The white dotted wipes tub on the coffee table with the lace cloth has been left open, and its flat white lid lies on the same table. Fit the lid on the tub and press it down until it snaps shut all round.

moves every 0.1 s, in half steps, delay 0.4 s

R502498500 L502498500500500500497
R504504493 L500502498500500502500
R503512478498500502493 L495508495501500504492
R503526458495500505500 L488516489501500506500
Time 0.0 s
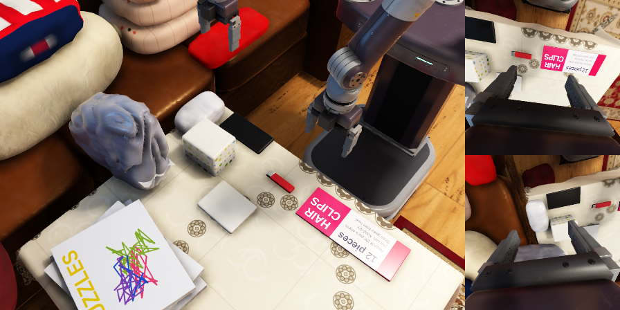C555 R493684472500600500574500432094e544584489 L557702400499600500573500432094e601592417

R505540436494500507495 L481524482500502510491
R506550422494500507500 L476534477501502513500
R504554415492500509495 L471542473503502517491
R505558411490500508500 L465548470502502519500
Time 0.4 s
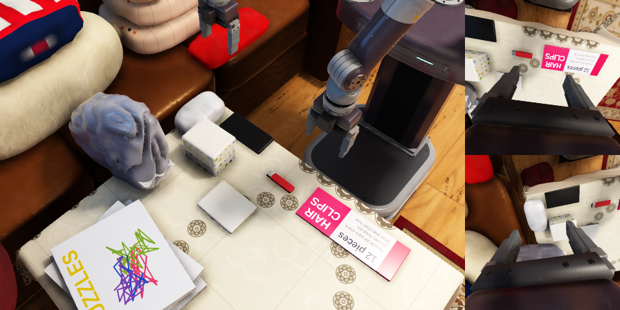C555 R493687469499600499574500432087e543584488 L556703399497600500573502432085e601593417

R505556409490500508495 L464548468500502518490
R505556409490500508500 L464548468500502520500
R506558411490500508494 L464548468502504521491
R506558411490500510500 L462548467502504521500
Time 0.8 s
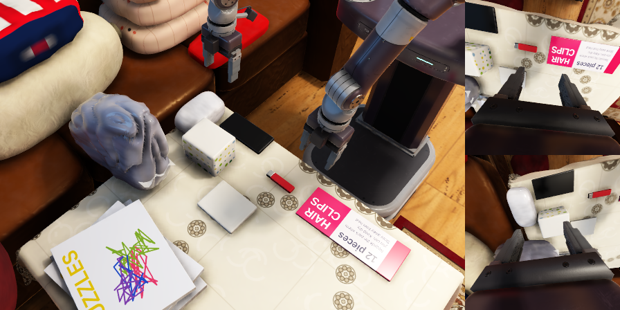C555 R493698452494600495574501432077e540591480 L550711394488599501572510431067e598599413

R505556411490500510495 L462548469502502521491
R505556409490500508500 L462548467500502520500
R505556409490500508495 L464548468500502520491
R505558411490500508500 L463548470502502521500
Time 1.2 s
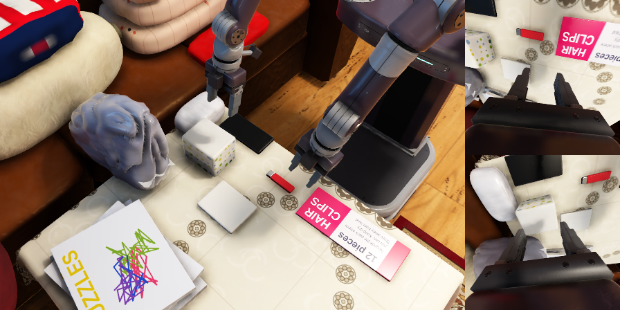C555 R494711433489599489573501432066e538601468 L542722387475597503568520429048e595610406

R505558411490500508496 L463548472502502519493
R504562415490500508500 L467550473500502518500
R504570423490500508500 L469552473501502516497
R505578438491500506500 L476548481501502515500
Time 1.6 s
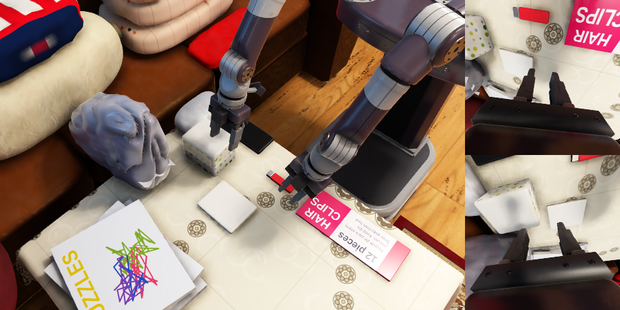C555 R495724413483597483573501432056e538614457 L534733380462592504564530429030e594624401

R503582456493500505500 L483542486500502510500
R503570476 L491532494501500506500
R502552490497498503497 L497524497
R500530498 L500512500
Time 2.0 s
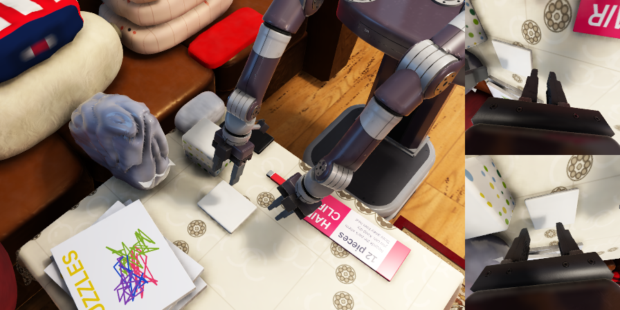C555 R496738396479595477573500432052e539631447 L527745374451587506558537428021e595641398

hold
hold
hold
hold
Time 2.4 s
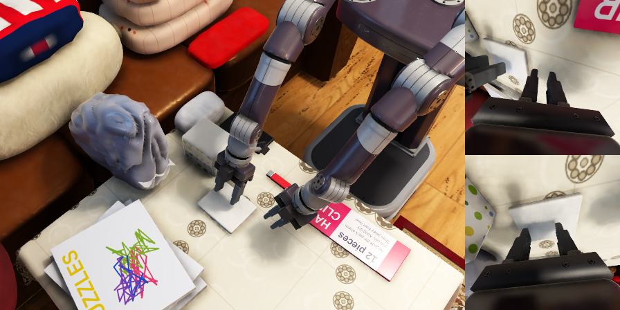C555 R496752391477594476573500432049e540648444 L525752372449585507557540428021e596652397

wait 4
R502496500 L502496502
hold
hold
R502498502
R502506500500502500500 L502498500
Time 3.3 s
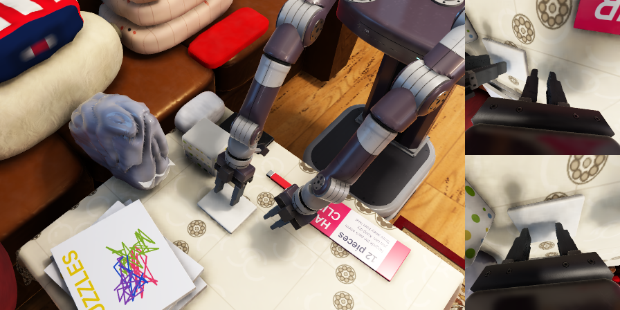C555 R496753391477594475574500432049e540650444 L525752372448585506557540428021e596653397

R500516498
R500522498
R502518498
R510510500
R523508499
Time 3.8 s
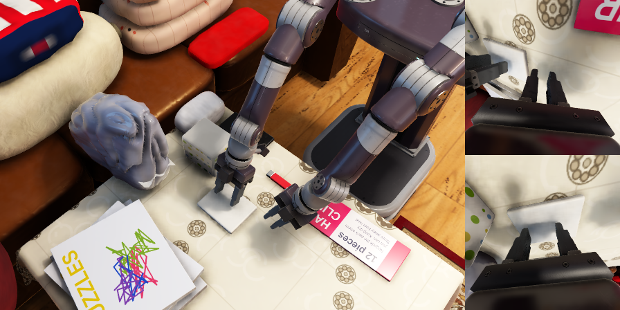C555 R496754391477594475573500432049e540650444 L525752373448585506557540428021e596653397

R541508500
R553508501
R559508500
R557506500
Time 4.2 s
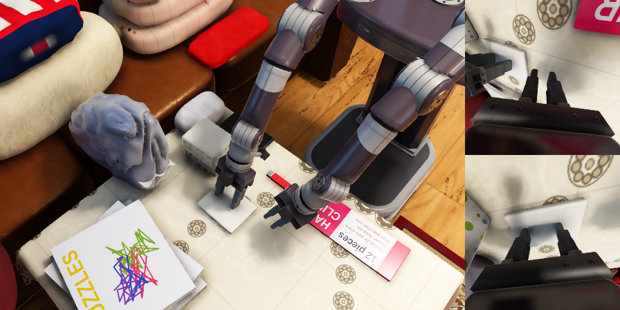C555 R497756391476594475573500432050e541654444 L525752373448585506557540428021e596653397

R547506502
R532506503
R520496504
R509486504500500498503
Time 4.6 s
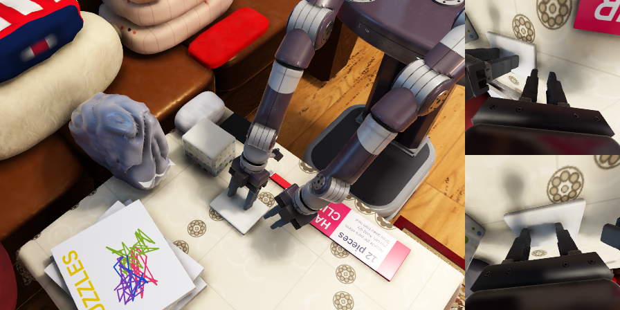C555 R507756390476594475573500432050e545650442 L525752373448585506557540428021e596653397

R502472502 L500500502
R495464505499500496512 L497502505
R478480510499496485500 L494504507498500502500
R463500513497494477506 L492506507
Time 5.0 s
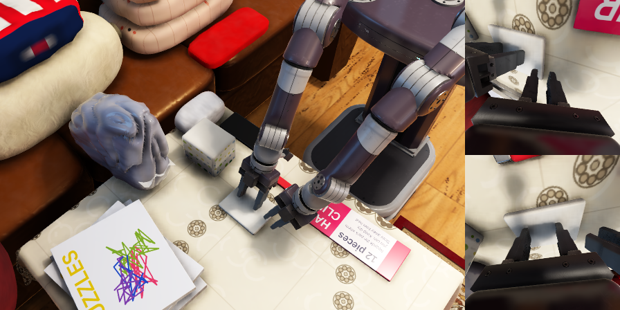C555 R512756390476594475573500432049e549648441 L525752372448585506557540428021e596653397

R465512511494494478500 L492508507
R474512505493494484500 L495504505500502500500
R487506503
R496500501498500498500 L502498500
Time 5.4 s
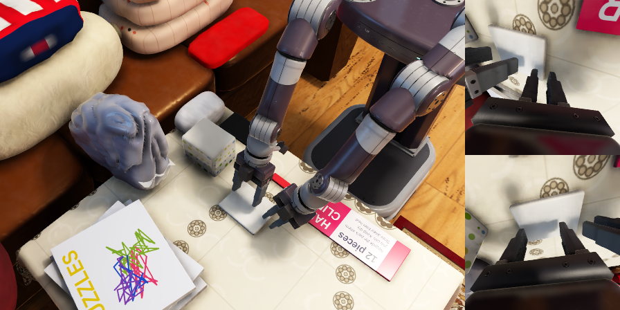C555 R509752391483595474574495433070e545643442 L524753373448585506557540428021e595654397

hold
hold
R500506500 L498506502
R498514498 L491514502
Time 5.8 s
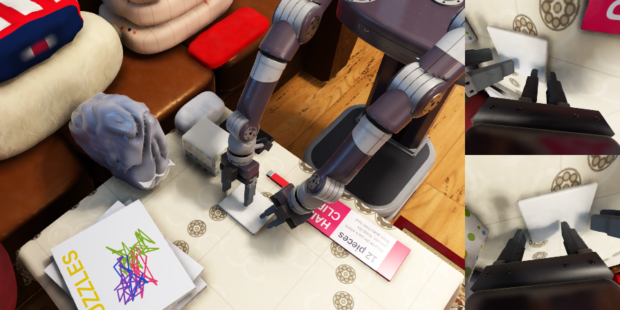C555 R504754392494595471575485435069e538648446 L523754374448585506556539427021e595656398

R501518494 L487518503500498500500
R502516490 L487514505
R506510493500498502500 L490508508
R508502493 L492502509
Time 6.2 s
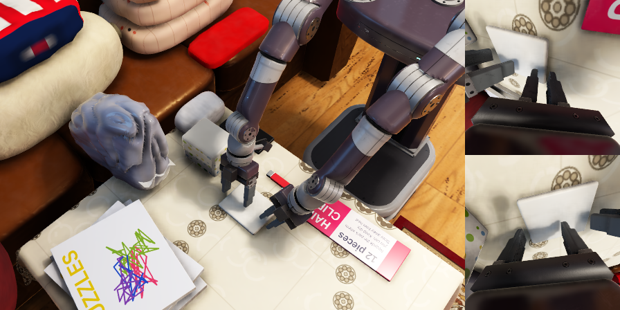C555 R503755392494595471575485435069e538649446 L522755374448585506556539427021e595657398

R509500494 L494500509
R509500494 L494498509
R508500493498500498500 L494498509
hold
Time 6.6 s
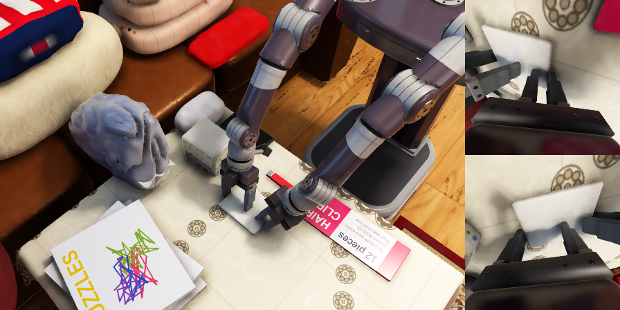C555 R504758390494595471575485436070e539654445 L519758375448585506557539428021e593661399

R507500495
R507500495498500500507 L496498507503502503507
hold
hold
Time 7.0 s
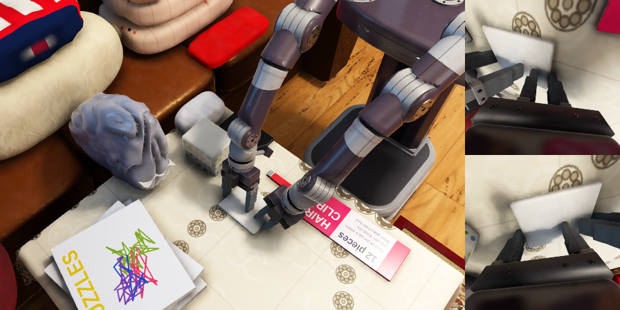C555 R504758390493596471575486435073e539654445 L519758375449586505557538428024e593661399

R509488496 L494488509
R509474494 L494474511
R508452493498498498500 L494452509
R508436493 L494434511
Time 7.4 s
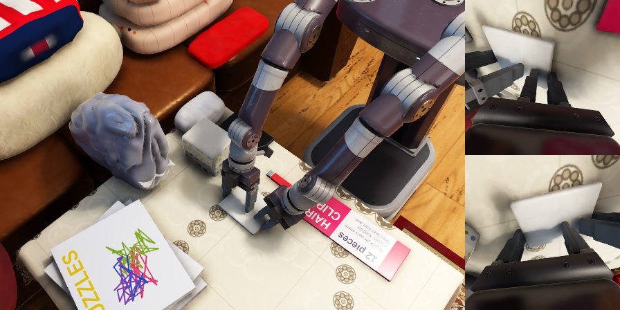C555 R504758390493596471575486435073e539654445 L519758375448586505557539428023e593661399

R507422497 L493420513
R503414503 L490414518
R495416513 L481414531
R486424530497498495500 L472424545502500500500
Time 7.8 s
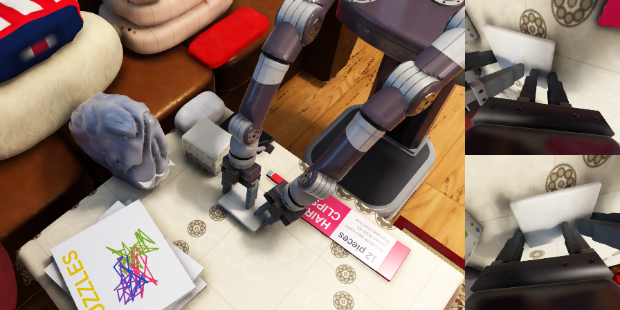C555 R504751390492596471575487435074e539648444 L519751375449586505557538428024e592656399

R474442546 L462440562
R467462558497496495500 L454458574502500502500
R464478566 L450476581
R463488570 L447486585503500503500
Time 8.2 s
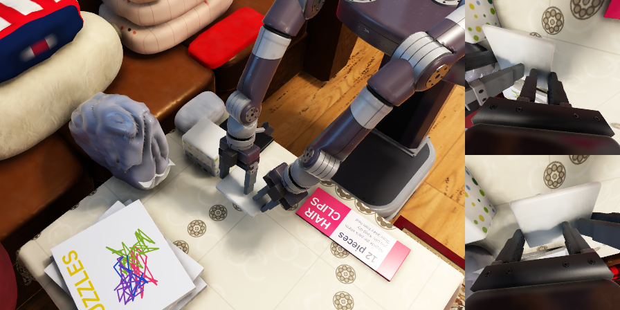C555 R502735393492595471575486436074e539632446 L517735378449586504558538428024e592639401

R462494572499496496500 L447492585502500500500
R463496570 L447492585502500502500
R461496569497498495500 L447492585502498502500
R463498570497496495500 L448494583
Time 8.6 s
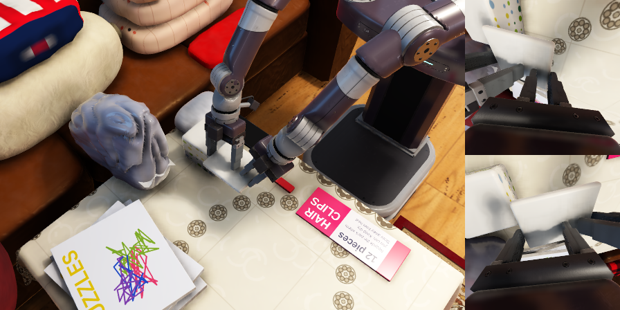C555 R494728406494595470576485437074e534624455 L509727392449586503559537429024e587631409

R468504563 L451498576502500502500
R475508552 L458504565
R487512534498498498500 L470508547501500504500
R498514518 L480510528
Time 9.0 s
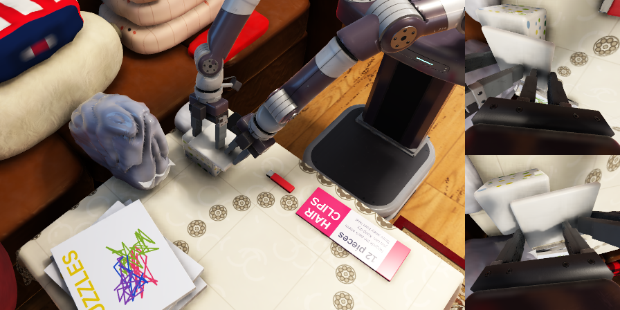C555 R483727422495595470577484439073e528622465 L499727409450587501561536430024e581632419

R505512505 L486504516
hold
hold
R511498496
